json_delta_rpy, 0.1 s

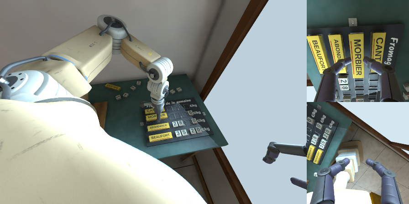R 293 -181 1134, 0 0 -100, -18 -98 0, 40, tips 0 -29 146, 0 28 147. L 316 225 912, 0 -1 -100, 64 76 -1, 25, tips 0 20 145, 0 -22 146. Base. Head 40 52. Camera 75 48 1432, 47 39 -79, 64 -77 0

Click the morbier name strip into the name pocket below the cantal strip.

{"left": {"position": {"x": 0.1, "y": -0.3, "z": -4.0}, "grip": 0.08}}
